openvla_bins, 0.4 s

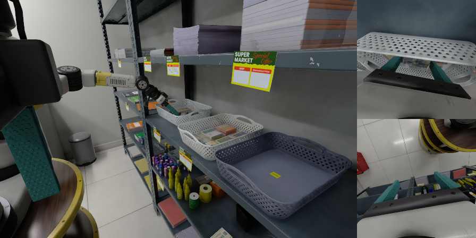R -114 88 135, 5 94 35, -49 -28 83, 110. L -28 -48 1084, 67 59 46, -34 -31 89, 88. Camera 380, -5 -94 -35

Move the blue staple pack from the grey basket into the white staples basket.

128 128 128 128 128 128 255 128 130 129 128 128 129 232
